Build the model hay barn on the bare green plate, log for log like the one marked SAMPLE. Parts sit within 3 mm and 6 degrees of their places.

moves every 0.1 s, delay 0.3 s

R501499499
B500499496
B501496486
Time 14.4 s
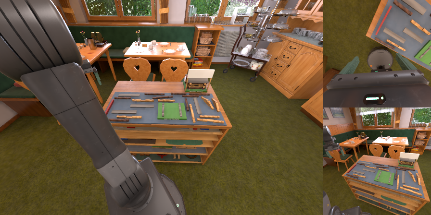C544 R405587376500600500585500553110e453513299

R501500500 B503492472
B504488459
B504484447
B505482437
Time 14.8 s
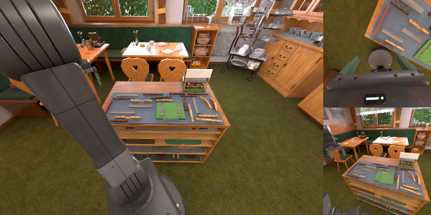C544 R405587376500600500585500553110e453513299

B505480430
B506479426
B506478425
B505478426
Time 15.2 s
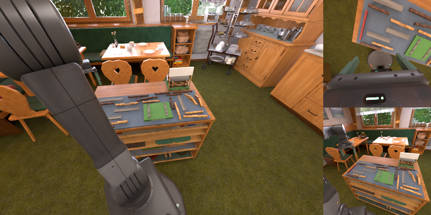C544 R405587376500600500585500553110e453513299

B505479430
B505482437
B504485447
B503488458
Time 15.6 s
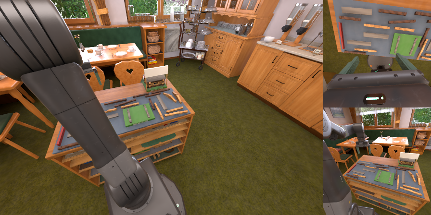C544 R405587376500600500585500553110e453513298

B502492471
B501496485
hold
hold
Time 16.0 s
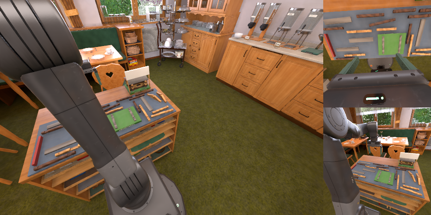C544 R405587376500600500585500553110e452513298

hold
hold
R502499498500500500460
R507499493502500501460
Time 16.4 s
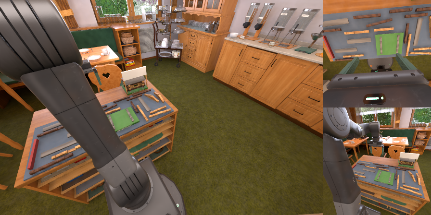C544 R405587376500600500585500553110e453513299

R515499486504500502460
R524498477506500504500
R530497472507500505500
R530497472507501504460
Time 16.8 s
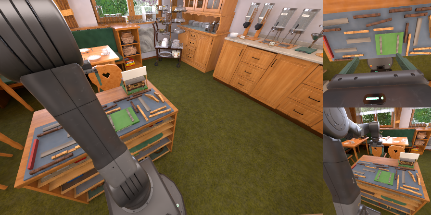C544 R408587374499600503585500553110e457511294

R526498476506501503460
R518499482504500502470
R512499488502500502500
R505500495501500501500
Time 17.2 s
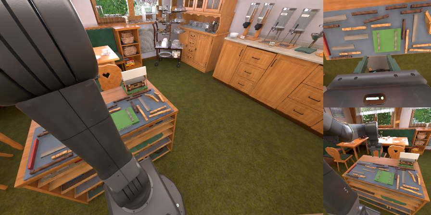C544 R419586363493599513585500552035e471509278

hold
R500500500
hold
hold
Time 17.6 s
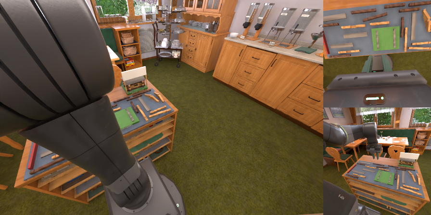C544 R422586360491598515585500552026e475509274

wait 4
R499505509501500501500
R499512519502500501500
R498519531504500502500
R498524539505500503500
R498526543505500503500
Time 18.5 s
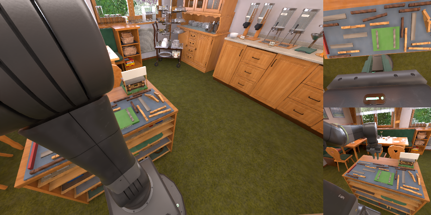C544 R422587362490598516585500552026e473509276

R498527544506500503500
R498527545506500503500
R498527544506500504500
R497527544506500504500
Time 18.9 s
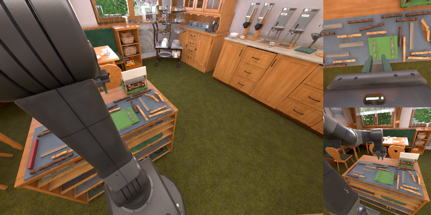C544 R422598379486597522585500552026e464510288

R497526544506500503500
R498526544506500503500
R498526544506500504500
R498526544506500504500
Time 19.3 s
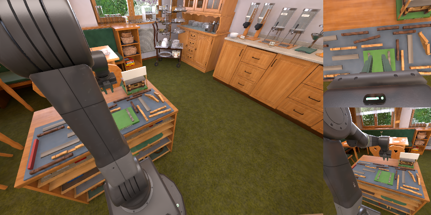C544 R421609397481594530585500552026e457513304

R498525543506500503500
R498523539506500503500
R498520533505500503500
R499514524504500502500
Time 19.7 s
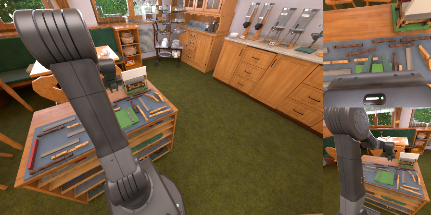C544 R420621417477590537585501552026e451520320

R499508515
R500503507
hold
hold
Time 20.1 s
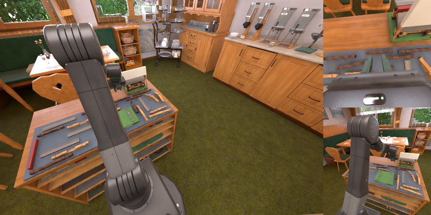C544 R419629429474587542585500552026e449525330

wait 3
R500499498
hold
R500499498
hold
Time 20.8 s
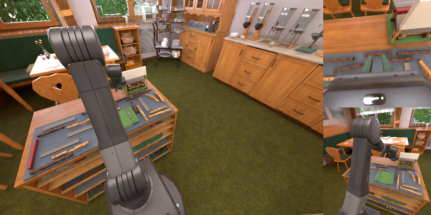C544 R419629431474587542585500552026e449525330

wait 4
R500492493500502500500
R500486487499504500500
R496489484498509499500
R492498486496514498500
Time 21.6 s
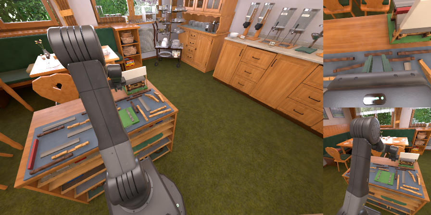C544 R419629429475587542586500551026e449525329

R490503487494517497500
R491504488494517497500
R491505489494517498500
R491506489494517499500
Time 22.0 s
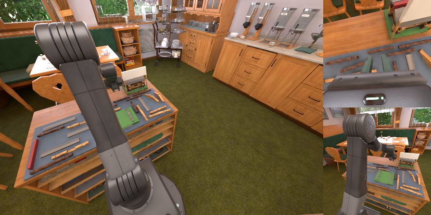C544 R416627424485590541594500535026e446523325

R490507490494517499500
R490507490494517499500
R490508490494517500500
R490508490494517501500
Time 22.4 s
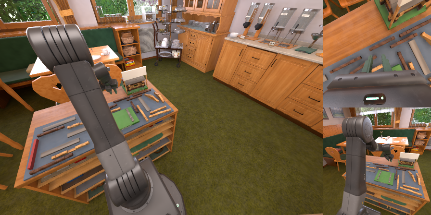C544 R412629419497594535599500510026e441525326

R489507489493517501500
R489507489493517501500
R489508490494517501500
R489508490494517502500
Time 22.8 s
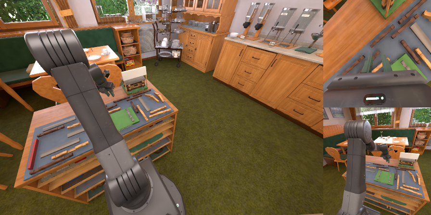C544 R407633415504596526599500485026e436528328

R490508490494517503500
R490508491494517503500
R489508491495517503500
R489509490495517503500
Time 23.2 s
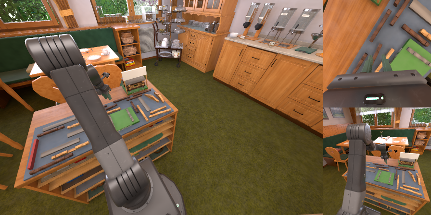C544 R403637411507599515592500460026e432531330

R489509491495517504500
R490511492495517504500
R491512492495515504500
R492513493496513504500
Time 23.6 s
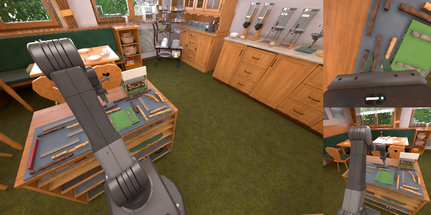C544 R398641407505600506578500438026e429534332

R495514495498509503500
R497514497
hold
R500502499
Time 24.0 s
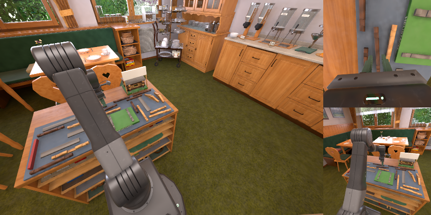C544 R394647405501600500565500424026e427537335

hold
hold
hold
hold
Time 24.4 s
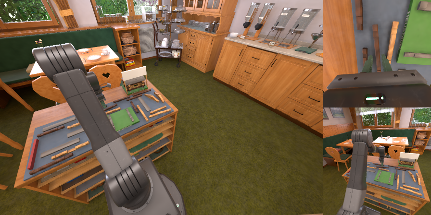C544 R394649405500600500565500424026e427537335

R501499500
hold
R501499500
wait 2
R501506499
R502513499500501500500
R502518499
R501518499
R501513499
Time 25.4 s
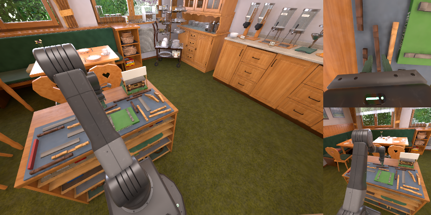C544 R394651405500600500565500424026e426539337

R500508500
R500504500
hold
hold
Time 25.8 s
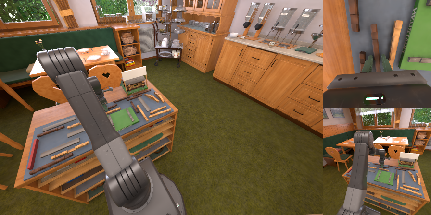C544 R395658405500600500564500423026e425541339

R501499499500500500483
hold
hold
hold
hold
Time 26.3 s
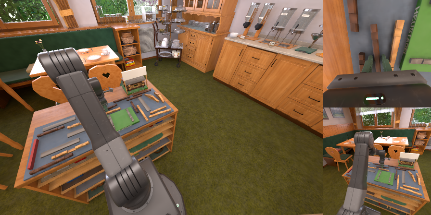C544 R395658405500600500564500423026e424541339

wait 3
R504488498
R509477495500501501500
R524473488500504500500
R538477480500506500500
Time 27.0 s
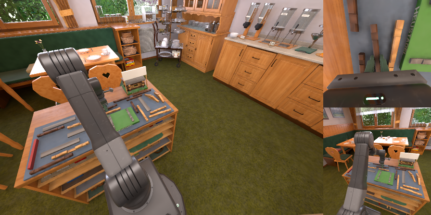C544 R395658405500600500564500423015e425540338

R546482476500507500500
R548488476500507500500
R544498478500506499500
R538507481500505499500
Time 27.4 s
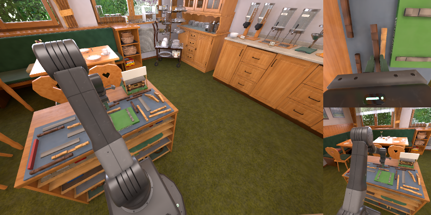C544 R406648399500600500559500419015e435530330

R523513488
R509514495
R502509498
hold
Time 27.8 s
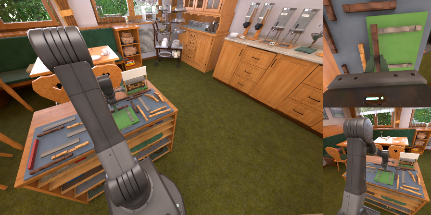C544 R424648390500600500552500415015e442525327

hold
hold
hold
hold
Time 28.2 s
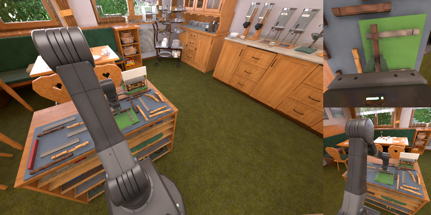C544 R425652390500600500552500415015e442526328

hold
R500501500500501500500
R500503500
R500504499
R501505499
R501505499
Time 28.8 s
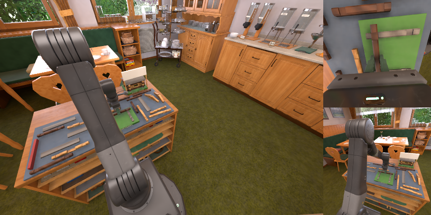C544 R424652390500600500552500414015e441526328

R500504499
R500501499
hold
hold
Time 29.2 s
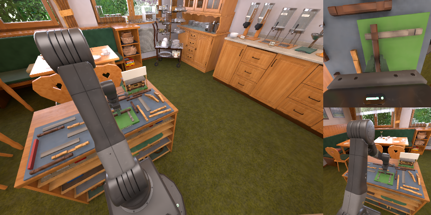C544 R424654390500600500552500414015e441527329

R500501499500500501511
hold
hold
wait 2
R501498500500500500500
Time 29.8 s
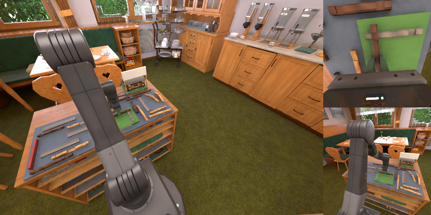C544 R424655390500600500552500414026e441527329

hold
R500499499
hold
hold
hold
